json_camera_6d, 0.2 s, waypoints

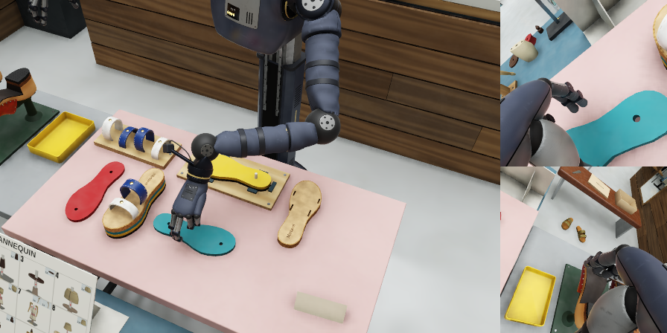R -546 -440 1397, -1 69 73, -60 57 -55, 96, tips 15 -12 123, 21 106 124, 4 106 125, -13 107 122, -28 104 102. L -170 152 1305, -1 70 72, 41 -65 64, 80, tips 15 1 124, 24 -94 125, 7 -94 125, -10 -41 66, -21 -39 60. Base. Camera 1919, 1 -69 -73
{"right": {"position": [-0.546, -0.440, 1.397], "rotation": [0.797, 0.443, -0.411, -0.604, 0.575, -0.552], "gripper": 0.096, "thumb": [0.015, -0.012, 0.123], "index": [0.021, 0.106, 0.124], "middle": [0.004, 0.106, 0.125], "ring": [-0.013, 0.107, 0.122], "little": [-0.028, 0.104, 0.102]}, "left": {"position": [-0.170, 0.152, 1.305], "rotation": [-0.911, -0.303, 0.281, 0.413, -0.650, 0.638], "gripper": 0.080, "thumb": [0.015, 0.001, 0.124], "index": [0.024, -0.094, 0.125], "middle": [0.007, -0.094, 0.125], "ring": [-0.010, -0.041, 0.066], "little": [-0.021, -0.039, 0.060]}, "base": [0.000, 0.000, 0.000]}

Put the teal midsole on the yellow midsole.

{"right": {"position": [-0.546, -0.440, 1.397], "rotation": [0.797, 0.443, -0.411, -0.604, 0.575, -0.552], "gripper": 0.096, "thumb": [0.015, -0.012, 0.123], "index": [0.021, 0.106, 0.124], "middle": [0.004, 0.106, 0.125], "ring": [-0.013, 0.107, 0.122], "little": [-0.028, 0.104, 0.102]}, "left": {"position": [-0.170, 0.161, 1.314], "rotation": [-0.910, -0.303, 0.282, 0.414, -0.650, 0.638], "gripper": 0.069, "thumb": [0.015, -0.004, 0.124], "index": [0.024, -0.088, 0.125], "middle": [0.006, -0.089, 0.125], "ring": [-0.010, -0.041, 0.066], "little": [-0.021, -0.039, 0.060]}, "base": [0.000, 0.000, 0.000]}
